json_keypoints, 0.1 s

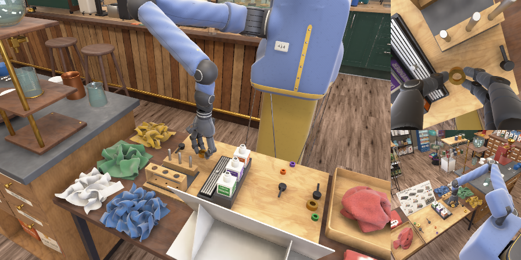R 660 -224 76, 1 -1 -100, -49 -87 0, 28, tips 0 -26 176, 15 25 178, -15 23 177. Base. Camera 1486 165 803, -74 -38 -56, -45 89 -1
{"arm": {"points": [659.7, -223.0, 195.6, 672.2, -202.9, 75.5, 648.7, -244.4, 75.6], "thumb": [0.0, -25.7, 176.1], "index": [15.2, 25.5, 177.9], "middle": [-15.2, 23.5, 177.4]}, "base": [0.0, 0.0, 0.000]}

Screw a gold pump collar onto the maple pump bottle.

{"arm": {"points": [651.0, -186.7, 227.7, 654.5, -171.4, 107.6, 650.0, -204.2, 107.9], "thumb": [0.0, -14.8, 172.8], "index": [15.2, 16.6, 175.2], "middle": [-15.2, 15.7, 175.1]}}
